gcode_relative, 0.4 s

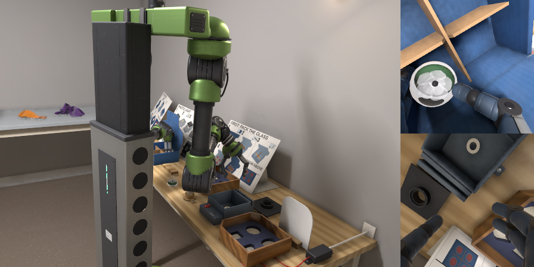R 361 -162 142, 9 -15 -98, -49 85 -18, 66, tips 0 -42 145, 12 41 146, -12 41 147. L 482 442 65, 41 23 -88, 62 64 46, 48, tips 0 -10 133, 12 -75 146, -12 -75 146. Base. Camera -672 -944 714, 68 67 -29, 71 -70 6

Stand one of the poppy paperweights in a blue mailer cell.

T1 G91 G1 X0.0 Y0.0 Z0.0 A0.0 B0.0 C0.0 S66.1
T2 G91 G1 X0.7 Y-0.8 Z-8.3 A0.0 B0.0 C0.0 S33.5
